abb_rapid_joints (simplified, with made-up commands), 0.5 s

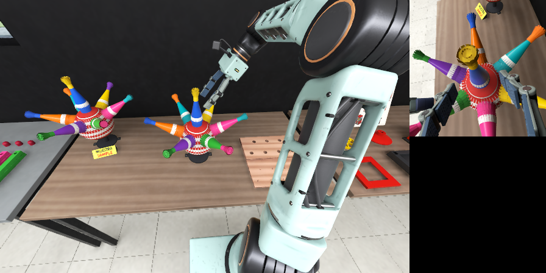R joints 27 25 25 81 26 83 -103, 531 82 339, -5 59 -81, 100 8 1, 80. Torso joints 342. Base. Camera 1 129 661, 70 -5 -71, -7 -100 0
MoveAbsJ [27.2,24.6,25.4,80.9,25.7,82.8,-103.0], v10, fine, tool0;
g_MoveTo 79.9;
Set_torso [342.0];
Set_base [0.0,0.0,0.0];

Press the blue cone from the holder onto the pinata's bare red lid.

MoveAbsJ [29.4,27.2,24.5,65.9,24.6,96.8,-100.6], v200, fine, tool0;
g_MoveTo 110.1;
Set_base [0.1,0.0,0.0];
